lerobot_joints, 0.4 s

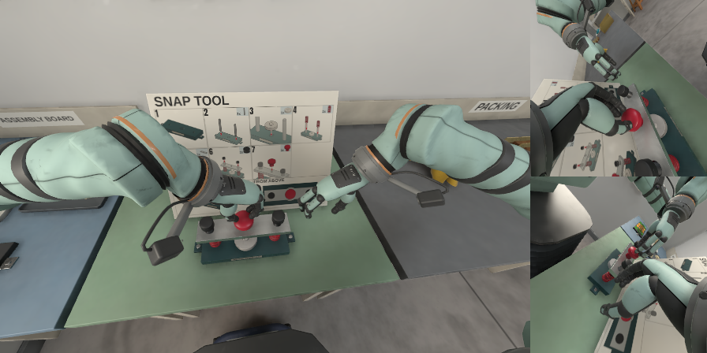R joints 58 79 -24 132 136 -84 0, 383 -169 925, 0 0 -100, 1 100 0, 45, tips 13 11 105, 18 68 105, 3 68 105. L joints 92 49 -52 132 104 -87 51, 385 -10 942, 8 2 -100, -24 97 0, 18, tips 13 -24 105, 18 -54 106, 3 -54 106. Torso joints 139. Base. Camera 221 -14 1242, 64 -13 -76, -15 -99 4
{"right_j1.pos": 57.7, "right_j2.pos": 79.1, "right_j3.pos": -23.9, "right_j4.pos": 132.3, "right_j5.pos": 136.1, "right_j6.pos": -84.3, "right_j7.pos": 0.1, "right_grip.pos": 55, "right_thumb_x.pos": 12.8, "right_thumb_y.pos": 10.7, "right_thumb_z.pos": 104.6, "right_index_x.pos": 17.5, "right_index_y.pos": 67.7, "right_index_z.pos": 105.1, "right_middle_x.pos": 3.4, "right_middle_y.pos": 68.0, "right_middle_z.pos": 104.9, "left_j1.pos": 91.8, "left_j2.pos": 48.8, "left_j3.pos": -51.8, "left_j4.pos": 131.7, "left_j5.pos": 104.1, "left_j6.pos": -86.7, "left_j7.pos": 50.7, "left_grip.pos": 22, "left_thumb_x.pos": 12.9, "left_thumb_y.pos": -23.7, "left_thumb_z.pos": 104.7, "left_index_x.pos": 18.0, "left_index_y.pos": -54.1, "left_index_z.pos": 105.7, "left_middle_x.pos": 3.0, "left_middle_y.pos": -53.8, "left_middle_z.pos": 106.0, "t1.pos": 139.3, "forward.pos": 0.0, "left.pos": 0.0, "turn_left.pos": 0.0}

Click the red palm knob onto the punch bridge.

{"right_j1.pos": 57.7, "right_j2.pos": 79.1, "right_j3.pos": -23.8, "right_j4.pos": 132.3, "right_j5.pos": 136.1, "right_j6.pos": -84.2, "right_j7.pos": 0.1, "right_grip.pos": 55, "right_thumb_x.pos": 13.0, "right_thumb_y.pos": 10.8, "right_thumb_z.pos": 104.6, "right_index_x.pos": 17.3, "right_index_y.pos": 67.8, "right_index_z.pos": 104.8, "right_middle_x.pos": 3.5, "right_middle_y.pos": 68.1, "right_middle_z.pos": 104.9, "left_j1.pos": 90.3, "left_j2.pos": 49.3, "left_j3.pos": -50.7, "left_j4.pos": 129.5, "left_j5.pos": 107.8, "left_j6.pos": -84.8, "left_j7.pos": 48.0, "left_grip.pos": 10, "left_thumb_x.pos": 13.0, "left_thumb_y.pos": -28.6, "left_thumb_z.pos": 104.1, "left_index_x.pos": 18.0, "left_index_y.pos": -49.5, "left_index_z.pos": 104.6, "left_middle_x.pos": 3.0, "left_middle_y.pos": -51.2, "left_middle_z.pos": 105.0, "t1.pos": 139.3, "forward.pos": 0.0, "left.pos": 0.0, "turn_left.pos": 0.0}
